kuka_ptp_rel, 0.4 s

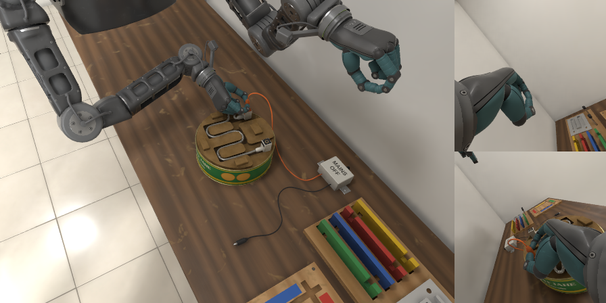R joints 33 7 -91 107 -35 -88 153, 388 174 123, 55 70 -46, 79 -61 0, 2, tips 18 34 106, 19 57 108, 7 45 62, -10 43 56. L joints 50 12 -23 99 -4 -70 24, 723 166 425, 64 9 -76, -77 1 -64, 0, tips 17 -40 104, 20 -51 106, 6 -44 66, -10 -41 58. Torso joints 397. Base. Camera 908 -322 826, -48 38 -79, 60 80 3

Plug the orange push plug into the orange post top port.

R: PTP_REL {A1 0.14, A2 -2.52, A3 3.04, A4 0.63, A5 8.13, A6 -5.77, A7 -10.19}
R: GRIP(0.0)
L: PTP_REL {A1 -0.09, A2 0.01, A3 -0.01, A4 0.14, A5 -0.01, A6 -0.09, A7 0.02}
L: GRIP(0.5)
L: SET_thumb({thumb_x -0.9, thumb_y 2.5, thumb_z 1.3})
L: SET_index({index_x -0.5, index_y -2.7, index_z 1.2})
L: SET_middle({middle_x 0.0, middle_y -0.2, middle_z -3.3})
L: SET_ring({ring_x 0.0, ring_y -1.0, ring_z -2.5})
